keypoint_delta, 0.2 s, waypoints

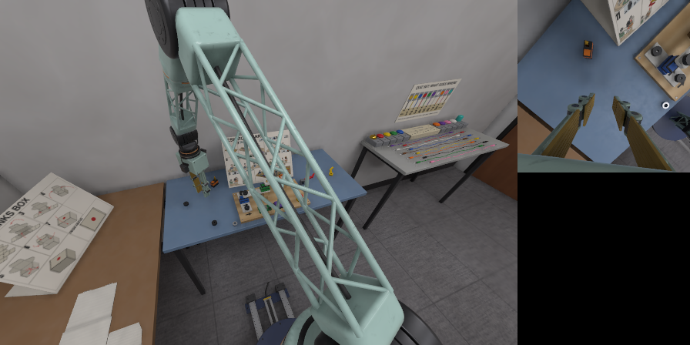R -297 720 673, 2 100 -1, 82 -2 -58, 47. Base. Camera 826, 0 66 75, 100 0 0

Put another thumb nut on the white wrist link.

R407537488491500494501502510 B500500500
